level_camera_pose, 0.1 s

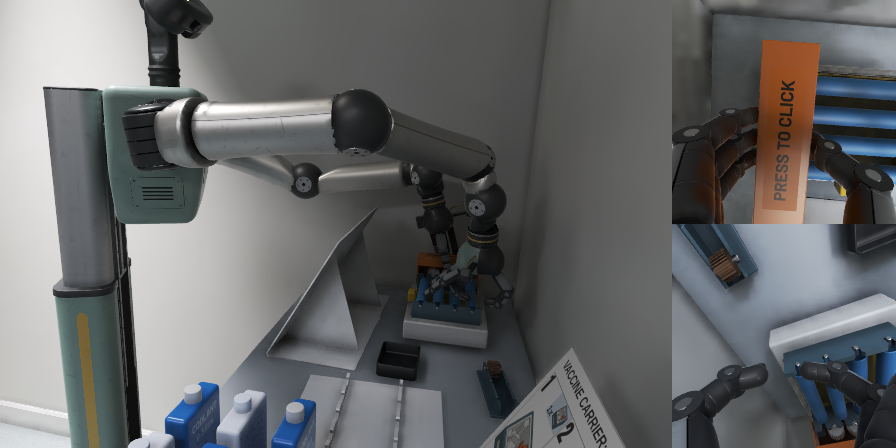R 309 379 924, 9 97 21, -87 -2 50, 27, tips 0 -23 129, 23 102 129, 0 21 131, -23 103 129. L 301 362 1167, 29 96 -6, -24 2 -97, 38, tips 0 28 144, 23 -28 146, 0 -28 146, -23 -27 146. Base. Camera 499, 1 23 97, 100 -3 0
R577595481509597521413498550027t500500500i500500500m500500500r500500500 L575591542529596494476502403038t500500500i500500500m500500500r500500500 B500500500

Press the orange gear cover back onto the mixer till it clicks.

R578598472505597524407496535027r500499500 L575595541529596494476502403023t500457478i500528489m500528490r500528490
